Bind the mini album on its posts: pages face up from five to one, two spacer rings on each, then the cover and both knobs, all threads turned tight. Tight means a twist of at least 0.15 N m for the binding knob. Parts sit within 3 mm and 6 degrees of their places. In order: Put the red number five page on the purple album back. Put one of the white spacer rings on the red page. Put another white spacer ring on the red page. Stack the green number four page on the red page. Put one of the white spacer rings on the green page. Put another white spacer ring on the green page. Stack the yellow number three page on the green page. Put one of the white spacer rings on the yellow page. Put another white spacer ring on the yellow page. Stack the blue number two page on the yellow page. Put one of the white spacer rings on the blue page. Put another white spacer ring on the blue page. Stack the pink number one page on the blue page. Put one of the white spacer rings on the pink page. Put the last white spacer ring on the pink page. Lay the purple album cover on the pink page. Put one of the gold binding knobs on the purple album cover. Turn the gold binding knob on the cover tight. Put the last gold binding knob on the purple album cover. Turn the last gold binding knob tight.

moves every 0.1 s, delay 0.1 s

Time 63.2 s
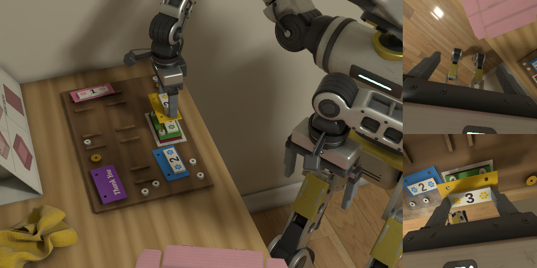C544 R485774560500600499469501595079e519676608 L558730452500600500423500564110e623691426

R500505500
R500506500
R500510500
R500515500
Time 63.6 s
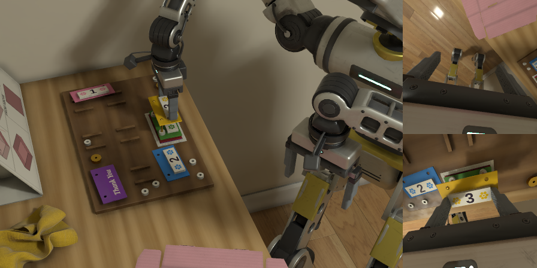C544 R485778560500600499469501595079e517678607 L558730452500600500423500563110e623691426

R500519500
R500519500
R500514500
R500507500500500501510
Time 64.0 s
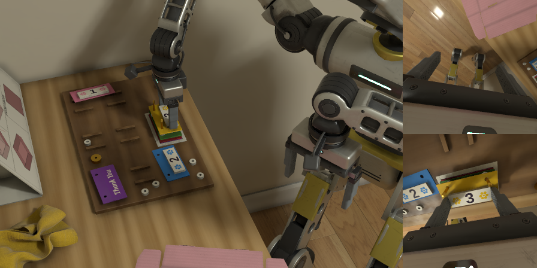C544 R485784560500600500469501595079e513681606 L558730452500600500423500564110e623691426

R500503500
hold
hold
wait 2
R500495500
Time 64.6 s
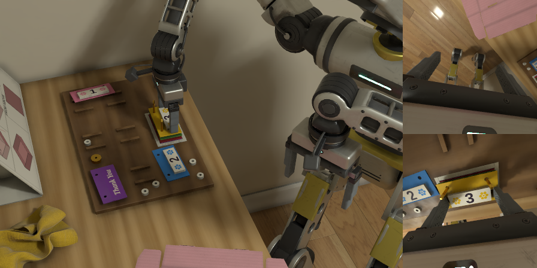C544 R485785560500600500469500595089e513681606 L558730452500600500423500564110e623691426

R501490498
R504485492e505491497
R508484484500500500460
R514490472500500499460
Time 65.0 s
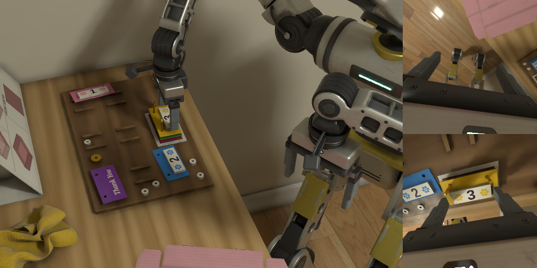C544 R487779556499600499469500595072e515678605 L558731452500600500423500564110e623692426

R520497462500500499460
R523503456500500500477
R523506455e472517474
R521512459500500500500e472516468
